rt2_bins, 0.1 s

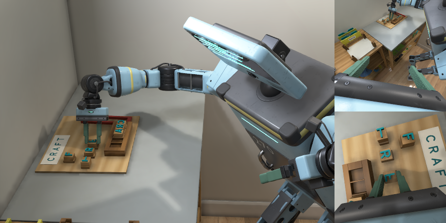R 516 -533 38, 23 35 -91, 84 -54 0, 33. L 352 310 331, 18 -76 -62, -97 -3 -24, 110. Base. Camera 1004 1005 993, -41 -78 -47, -88 48 -4

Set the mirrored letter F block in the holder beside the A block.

0 128 128 128 128 128 128 199 128 128 128 128 128 128 0 128 128 128
